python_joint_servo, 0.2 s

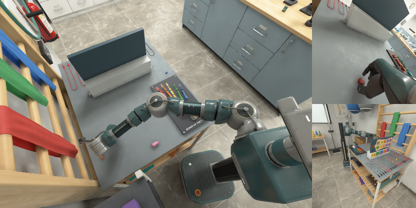R joints 80 27 -94 52 61 -105 133, 641 -295 823, -1 -2 -100, -32 -95 2, 17, tips 15 24 125, 15 70 125, 7 43 74, -10 40 66, -21 39 60. Torso joints 639. Base. Camera 427 19 1692, -7 -48 -88, -98 18 -2
arm.servo_j([1.398, 0.475, -1.634, 0.912, 1.059, -1.832, 2.330])
arm.gripper.move(0.017)
arm.move_thumb(0.015, 0.024, 0.125)
arm.move_index(0.015, 0.070, 0.125)
arm.move_middle(0.007, 0.043, 0.074)
arm.move_ring(-0.010, 0.040, 0.066)
arm.move_little(-0.021, 0.039, 0.060)
torso.move(0.639)
base.move(0.000, 0.000, 0.000)

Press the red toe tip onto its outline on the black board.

arm.servo_j([1.384, 0.472, -1.633, 0.907, 1.052, -1.819, 2.335])
